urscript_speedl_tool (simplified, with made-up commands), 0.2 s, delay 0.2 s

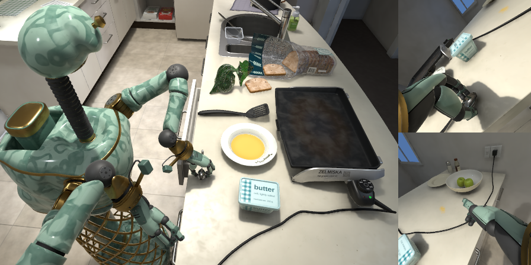R -50 552 234, 68 64 36, 13 37 -92, 0, tips 54 80 67, 19 68 88, 4 71 94. L 11 737 470, 5 100 0, -100 5 4, 26, tips 13 -18 105, 18 -56 105, 3 -57 105. Camera 751, 0 74 67, 100 0 0

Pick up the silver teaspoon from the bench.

right: speedl(in_tool([0.000, 0.000, 0.000, 0.00, 0.00, 0.00]), a=5)
right: rq_move(255)
right: set_thumb([0.000, 0.000, 0.000])
right: set_index([0.000, 0.000, 0.000])
right: set_middle([0.000, 0.000, 0.000])
left: speedl(in_tool([0.000, 0.000, 0.000, 0.00, 0.00, 0.00]), a=5)
left: rq_move(231)
left: set_thumb([0.003, -0.057, -0.016])
left: set_index([-0.002, 0.035, -0.013])
left: set_middle([0.000, 0.018, -0.006])
